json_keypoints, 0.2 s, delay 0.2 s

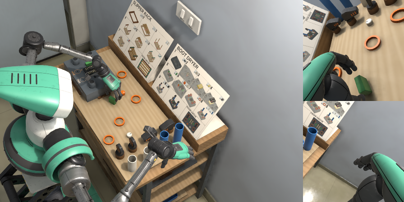R 431 -412 1105, 0 0 -100, 100 0 0, 96, tips 15 -12 123, 21 106 124, 4 106 125, -13 107 122, -28 104 102. L 475 209 837, 0 0 -100, -39 92 0, 54, tips 15 -12 124, 24 -81 125, 7 -81 125, -10 -40 66, -21 -39 60. Base. Camera -104 -943 2378, 38 51 -77, 84 -54 5
{"right": {"points": [431.5, -411.5, 1224.9, 373.0, -411.6, 1105.1, 489.0, -411.7, 1104.7], "thumb": [14.9, -12.0, 123.1], "index": [21.1, 105.6, 124.2], "middle": [3.9, 106.3, 125.3], "ring": [-12.5, 106.7, 121.6], "little": [-28.2, 104.4, 102.2]}, "left": {"points": [474.9, 209.3, 956.6, 460.8, 243.2, 836.5, 489.5, 175.2, 836.6], "thumb": [15.0, -12.1, 124.3], "index": [23.7, -80.9, 125.4], "middle": [6.5, -80.8, 125.4], "ring": [-9.6, -40.2, 65.9], "little": [-21.4, -38.6, 59.9]}, "base": [0.0, 0.0, 0.000]}

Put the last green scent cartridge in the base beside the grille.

{"right": {"points": [431.6, -411.5, 1224.8, 373.2, -411.6, 1105.1, 489.2, -411.7, 1104.6]}, "left": {"points": [475.2, 210.3, 936.3, 463.9, 237.7, 816.3, 487.2, 182.8, 816.4], "thumb": [15.1, -19.4, 124.3], "index": [23.6, -73.0, 125.4], "middle": [6.5, -72.9, 125.4], "ring": [-9.6, -40.2, 65.2], "little": [-21.3, -38.6, 60.0]}, "base": [0.2, 0.0, 0.000]}
